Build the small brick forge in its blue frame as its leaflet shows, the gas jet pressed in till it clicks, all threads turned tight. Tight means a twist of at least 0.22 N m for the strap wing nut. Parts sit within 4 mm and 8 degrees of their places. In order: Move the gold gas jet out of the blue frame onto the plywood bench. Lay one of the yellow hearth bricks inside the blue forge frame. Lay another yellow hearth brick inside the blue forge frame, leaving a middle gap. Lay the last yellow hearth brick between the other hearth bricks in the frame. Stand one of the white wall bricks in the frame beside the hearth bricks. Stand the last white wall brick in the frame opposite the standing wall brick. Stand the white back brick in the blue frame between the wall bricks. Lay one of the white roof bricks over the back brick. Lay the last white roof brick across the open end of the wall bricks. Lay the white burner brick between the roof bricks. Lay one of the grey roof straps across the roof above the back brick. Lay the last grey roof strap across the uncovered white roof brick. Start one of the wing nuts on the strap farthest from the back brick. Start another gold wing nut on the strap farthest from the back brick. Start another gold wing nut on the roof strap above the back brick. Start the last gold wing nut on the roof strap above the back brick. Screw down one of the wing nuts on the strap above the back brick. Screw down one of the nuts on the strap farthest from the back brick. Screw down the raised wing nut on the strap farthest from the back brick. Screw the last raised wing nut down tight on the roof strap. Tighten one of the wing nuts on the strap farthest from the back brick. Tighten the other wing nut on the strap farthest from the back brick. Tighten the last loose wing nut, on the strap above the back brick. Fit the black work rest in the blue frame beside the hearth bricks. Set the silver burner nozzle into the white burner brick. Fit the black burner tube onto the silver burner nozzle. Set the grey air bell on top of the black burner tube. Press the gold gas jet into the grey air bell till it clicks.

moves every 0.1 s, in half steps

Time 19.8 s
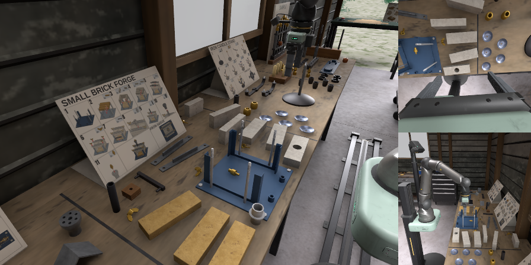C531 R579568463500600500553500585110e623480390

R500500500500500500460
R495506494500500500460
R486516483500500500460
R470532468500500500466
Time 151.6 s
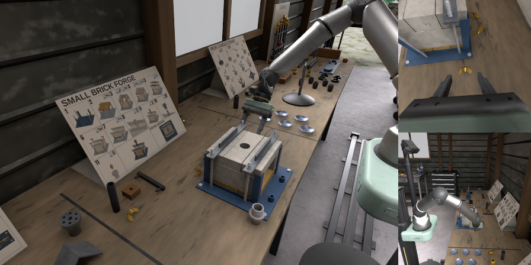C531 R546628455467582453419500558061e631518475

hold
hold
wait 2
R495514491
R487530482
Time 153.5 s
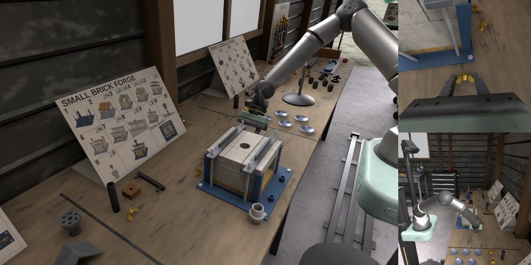C531 R541638450466582454419500559043e624525477

hold
hold
R500484500
R500464500
R502436499
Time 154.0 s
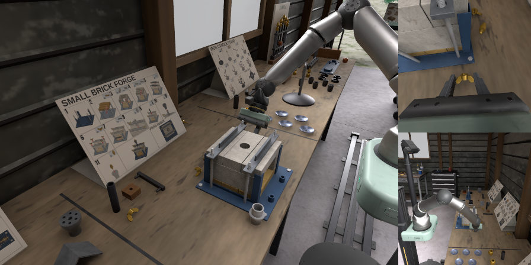C531 R541636450466582454419500559043e625522475

R500412500
R500398500
R500396497500500500500
R499398490507498499500
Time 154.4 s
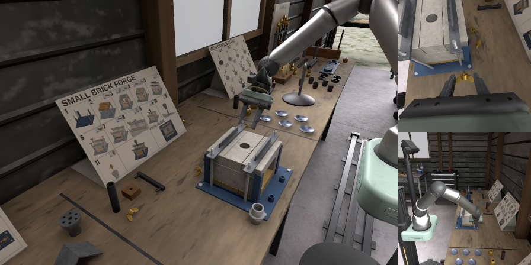C531 R541613449466582454419500559043e632509467

R499404480516496497500
R495426464530492492500
R494452450543488489500
R493478443549488489500
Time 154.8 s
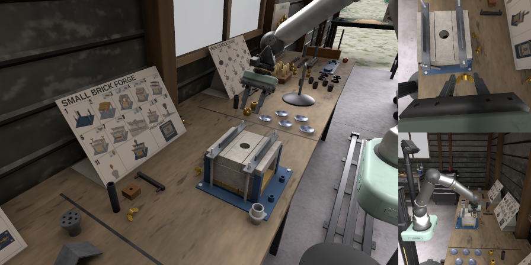C531 R541596442473592472416491553043e631492445

R494496441550488488500
R494504444550488488500
R493506443552488489500
R493504443552488489500
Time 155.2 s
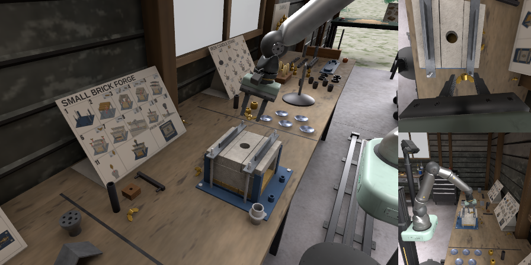C531 R539597429482598508410481540043e623485423

R493504443552488489500
R493502443552488489500
R491500441552488489500
R488500441552488489500
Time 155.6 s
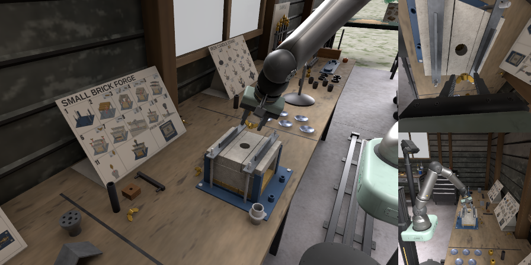C531 R538597418487591539406476524043e612487410

R488500441552488489500
R490498440550486488500
R492498438550486488500
R492496438552488489500
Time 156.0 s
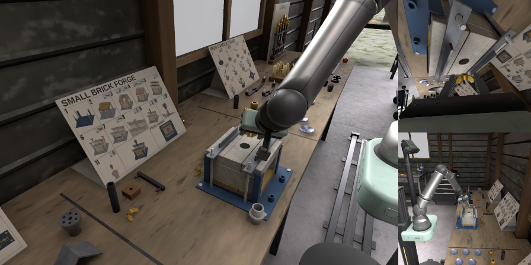C531 R535596403488567573402479503043e597496397

R489496438552488489500
R489496438552488489500
R490494437552488489500
R490494437549488489500
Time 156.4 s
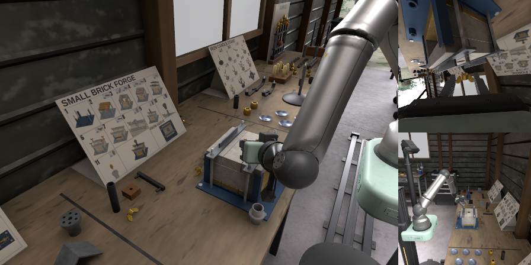C531 R533595389485534593401489488043e585509380

R490496440546490489500e481560408
R493504456534492494500e497548415
R496512471521494497500e503534436
R498516491510498496500e504522462
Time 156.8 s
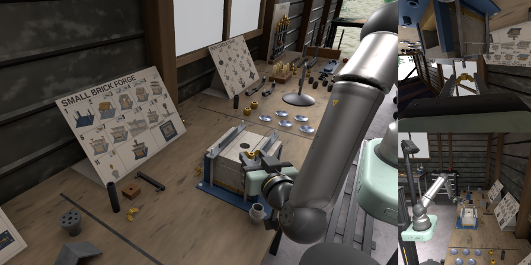C531 R531596379480510598402499480043e582520363

R499514496e504512478
R500508500500498500500
hold
hold
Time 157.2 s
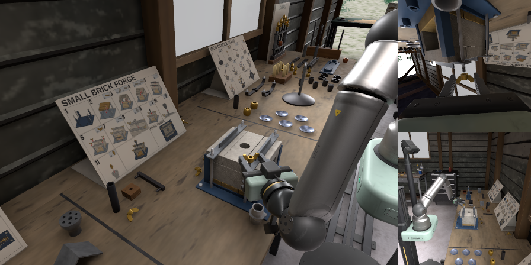C531 R531598379479508597402500479043e583522360

hold
hold
R500502500497502500505
R500504500494502500500
R500506500493500498500
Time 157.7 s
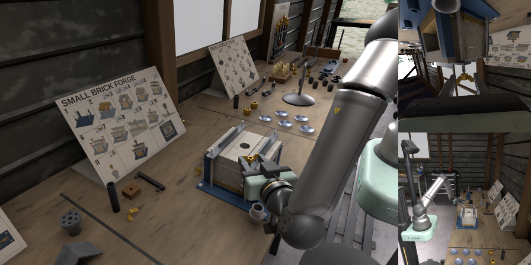C531 R531599379480511597402500480043e583521360

R500506500
R498506501497500500500
R498508501
hold
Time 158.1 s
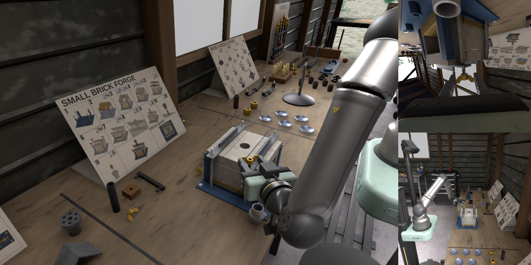C531 R531600379480513597402500480043e583521361

hold
hold
R500508500
R500516500
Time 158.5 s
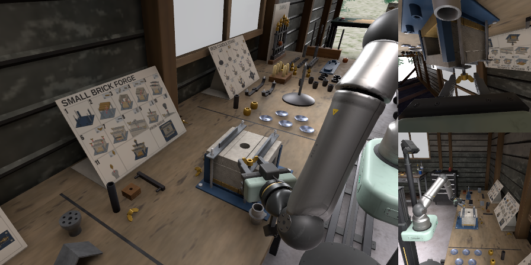C531 R531601379480513597402500480043e582522361

R500516500
R500512500
hold
hold
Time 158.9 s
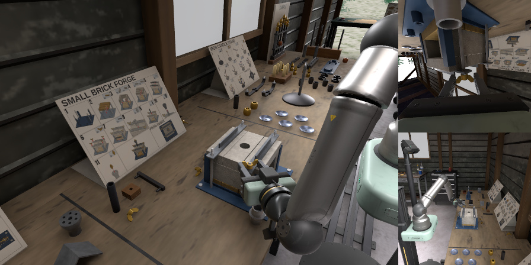C531 R531603379480513597402500480043e582524360

hold
R498500501500500500514
hold
hold
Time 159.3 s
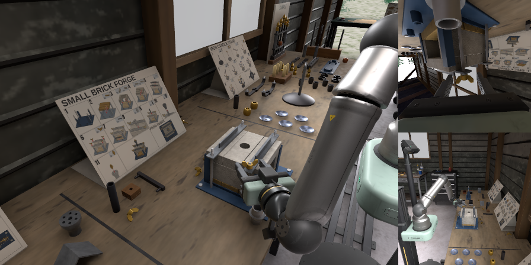C531 R531603379480513597402500480057e581524360

hold
R500496494
R502488485
R506472479e518484487
R506454479e532472482
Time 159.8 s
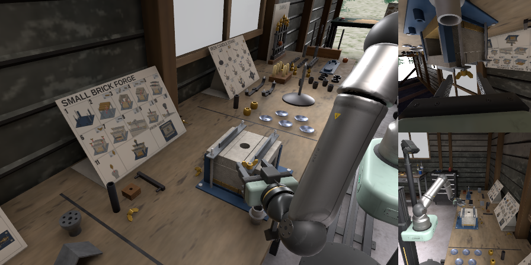C531 R531600376480513597402500480057e583522358

R503448482e531468489
R501454492
R500466500
R501480502
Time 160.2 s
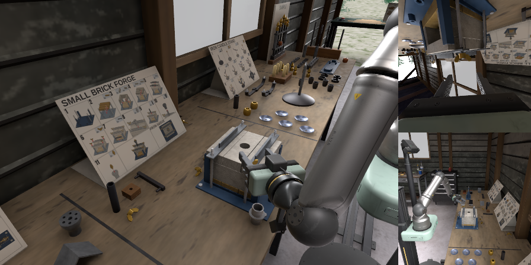C531 R532590374480513597402500480057e588516358

R500490500
hold
hold
hold
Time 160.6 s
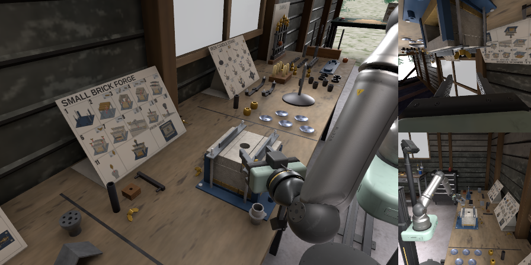C531 R532589374480513597402500480057e589515358

B500504500
B501515500
B501530500
B501543501
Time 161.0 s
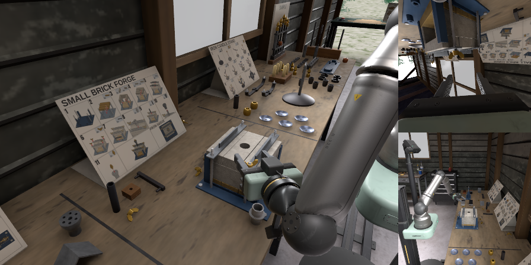C531 R527589367480513597402500480057e585515353

B501552501
B501556501
B502556501
B502551501
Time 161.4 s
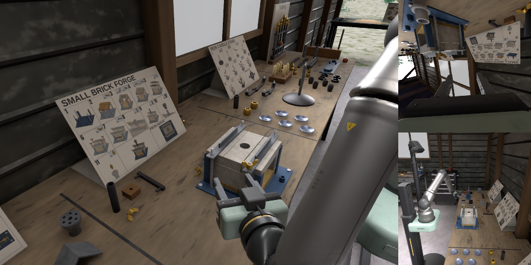C531 R515589348480513597402500479057e572515332

B501541500
B501528500
B501513500
hold
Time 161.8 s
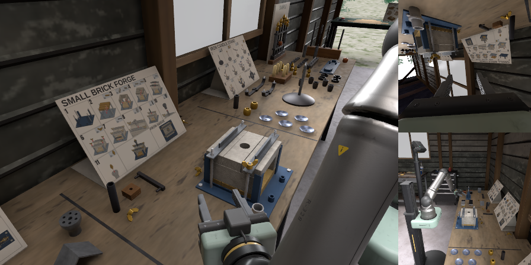C531 R507589336480513597402500480057e565515321

hold
hold
hold
hold
R498506513497508503500
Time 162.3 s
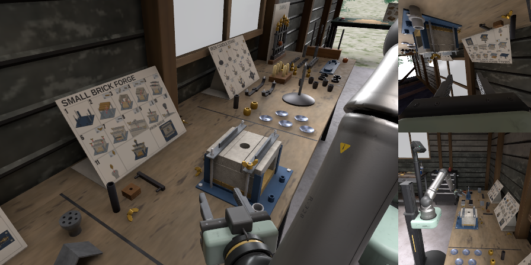C531 R508589337480513597402500479057e565515322

R496514530492516507500
R492524552487528509500
R491534569482538513500
R489538579479544515500
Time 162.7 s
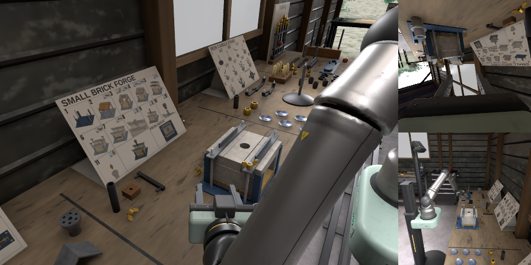C531 R506593345495520598400493496057e560518327

R487538580478546517500
R487540580478546517500
R486542578478546517500
R487540577476546515500
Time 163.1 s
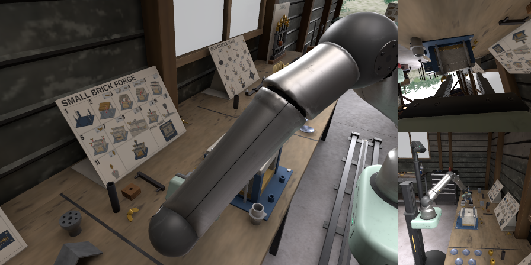C531 R503603365528539588409482537057e551522339

R486540576476546515500
R486540576479546515500
R483540575479546515500
R482540574478544517500
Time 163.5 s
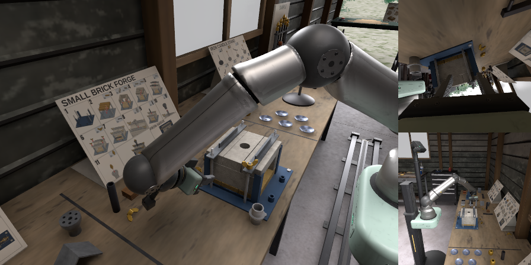C531 R500612382551557565431482570057e545528355

R482538571478544517500
R482538571478546517500
R481538572478546517500
R478538572479546515500
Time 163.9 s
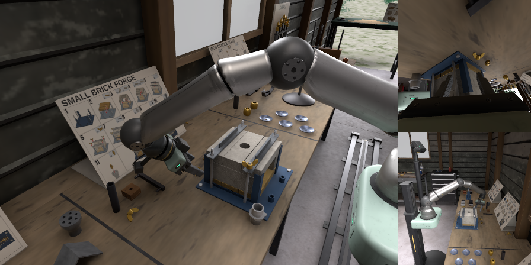C531 R496621398560573534462489592057e541536373

R478536566479544515500
R483530554483534514500
R487520540488524510500
R490512522492516507500
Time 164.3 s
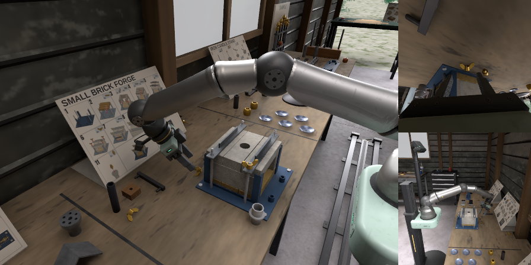C531 R492627410558581507489499599057e540546388

R495508512497510503500
R500502506
hold
R500500500
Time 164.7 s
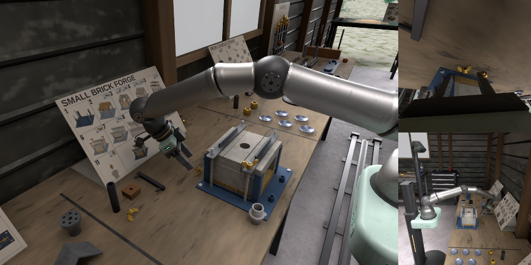C531 R491628412557582503493500600057e540549390

hold
hold
R508514501
R520530501
R528540502
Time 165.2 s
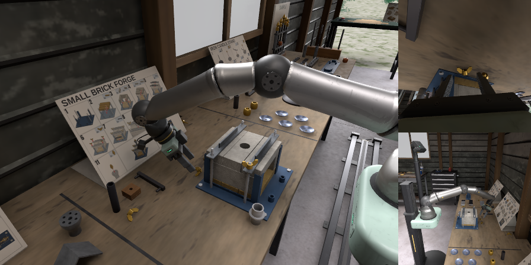C531 R493631412557582504493500600057e540548390

R528540502
R520530501
R511518501
hold
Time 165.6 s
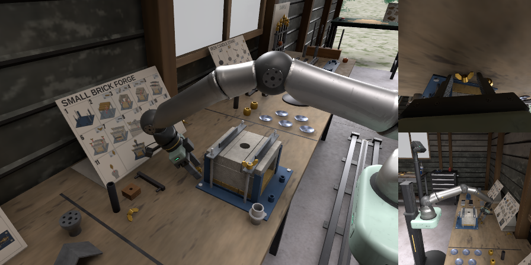C531 R498638412557582504493500600057e541546391

R501502502
R501500502500500500490
hold
R500500500
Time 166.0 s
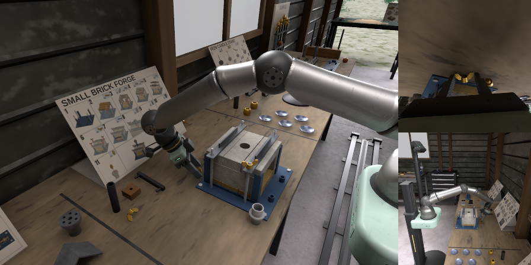C531 R498638413557582504493500600047e541546391

hold
R500500500500500500487
hold
hold
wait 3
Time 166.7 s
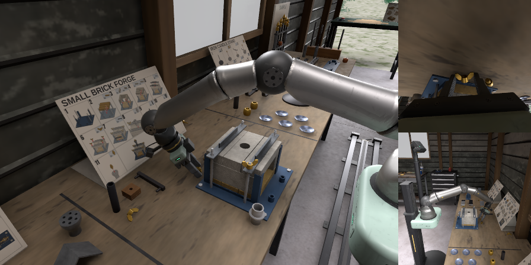C531 R498638413557582504493500600043e541546391

R500486500
R500466500
R500436500
R500412500
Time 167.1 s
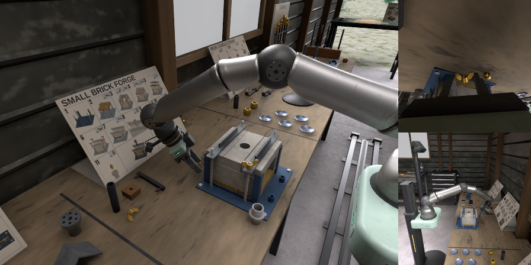C531 R498631413557582504493500600043e543541391

R500398500
R502396499
R508398501497498505500
R515404503491496513500
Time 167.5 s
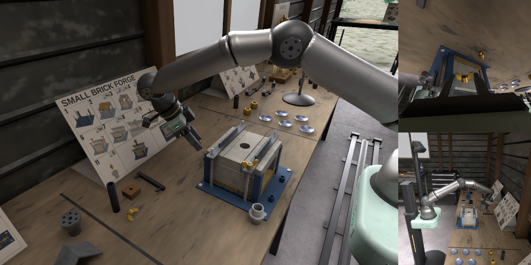C531 R499608413555583504492501600043e549528389

R528422505484492524500
R536446506478488535500
R544470505476488542500
R546488505474488543500
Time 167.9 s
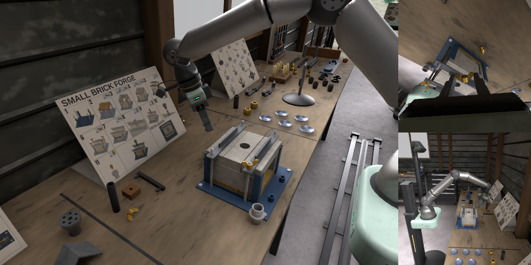C531 R505596414537593495484511598043e567506393

R546498505474488543500
R546500505473488545500
R545500503473486545500
R546500505474486543500
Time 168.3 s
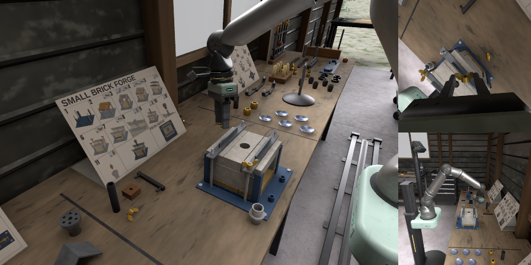C531 R517595415501597476467523591043e588494398

R548500504474488543500
R548498504473488545500
R548496504473486545500
R549494505474486543500
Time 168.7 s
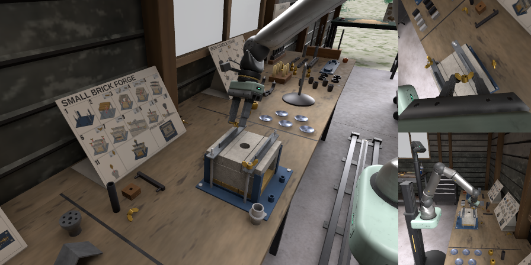C531 R527595415473585456450527582043e605490404

R549494505474486543500e564512550
R549494505474486546500
R551492507474486546500
R552492505473486545500
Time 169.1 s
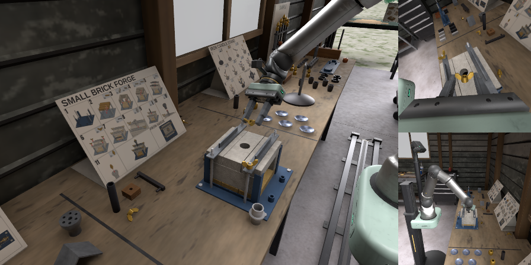C531 R539593416453562437433521571043e619494415

R552492505473486545500
R555492505475486545500
R558492506475486545500
R555496505476488542500
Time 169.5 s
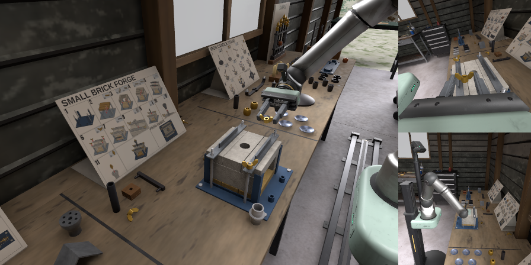C531 R549592417444534424422511562043e632505430

R545502506479490534500
R532510504484492524500
R517526501491494513500
R506536500
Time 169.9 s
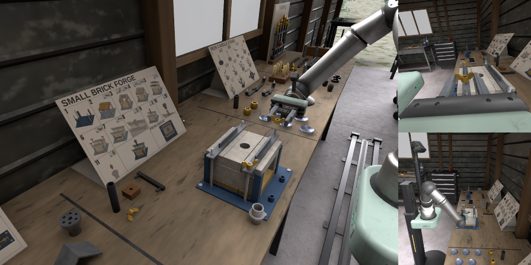C531 R558594419445508417417500555043e638517440

R499530498
R500518500
R500510500
hold
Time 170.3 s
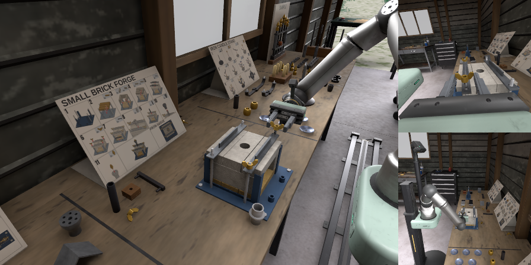C531 R558599419445508417417500555043e638521443

R500500500
hold
hold
R500502503503500500505
R500506503504500499500
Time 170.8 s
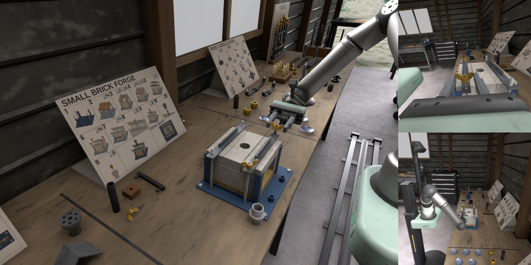C531 R558599419445509417417499555043e638521442

R498508501503500497500
R498508501
R500506500
hold
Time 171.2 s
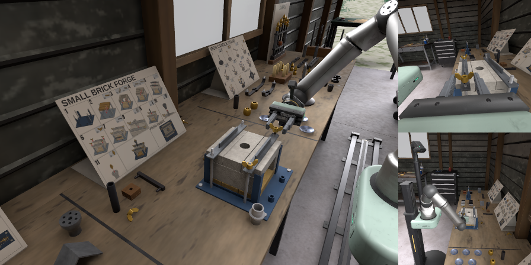C531 R558601419445511417417500555043e637521443

hold
hold
R500508500
R500516500
R500516500
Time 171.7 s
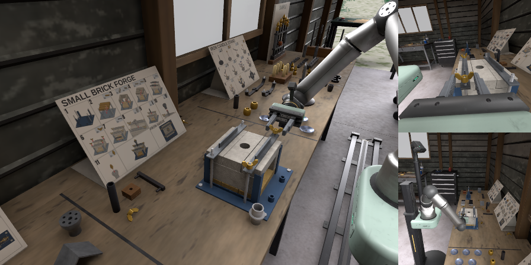C531 R558602419445511417417500555043e637523444

R500510500
R500506500
hold
hold
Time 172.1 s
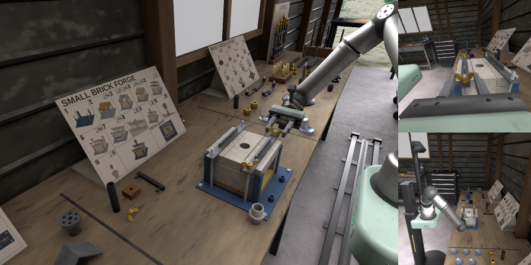C531 R558604419445510417417500555043e637524444

R500502500500500500514
hold
hold
hold
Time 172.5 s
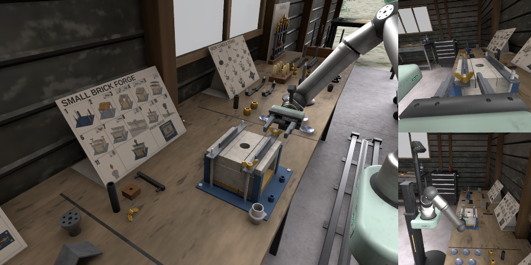C531 R558604419445510417417500555057e637524445

R502494506
R510482515
R513464518
R509446516503500500500
